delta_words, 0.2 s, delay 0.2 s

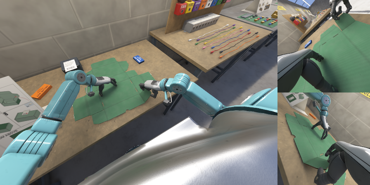R 51 477 318, -16 98 11, -81 -19 55, 28, tips 16 17 106, 16 77 107, 6 44 74. L -203 507 367, 1 100 3, -67 3 -74, 96, tips 16 11 122, 21 -106 124, 4 -109 125. Base. Head -28 56. Camera 522, 0 83 56, 100 0 0

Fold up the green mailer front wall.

R right 25 down 24 tipaway 5 tipleft 7 open 1t500499501i500500500m500500500 L left 1 down 18 near 4 tipnear 2 close 7t504497500i500500500m499502501 B500500500
